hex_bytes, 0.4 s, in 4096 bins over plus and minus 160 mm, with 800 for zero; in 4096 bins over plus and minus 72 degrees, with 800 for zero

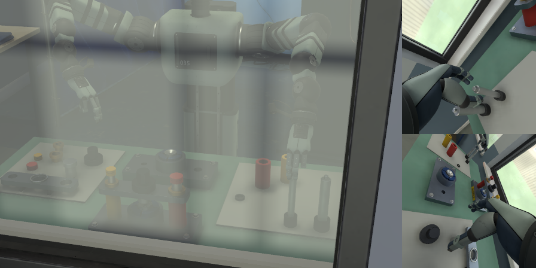R -341 671 1615, 0 100 0, 65 0 -76, 81, tips 13 -11 103, 20 89 104, 5 90 105, -8 34 55. L 224 684 1274, 0 100 1, 24 -1 97, 39, tips 13 -13 104, 20 -66 105, 5 -65 105, -9 -33 56. Base. Camera 844, 0 42 91, 100 1 0

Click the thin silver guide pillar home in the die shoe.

8008008008008008000008008008008008008008008008008008008007F97FE8DC800800800AEE7F57C48018008548007FF853800800800800800800800
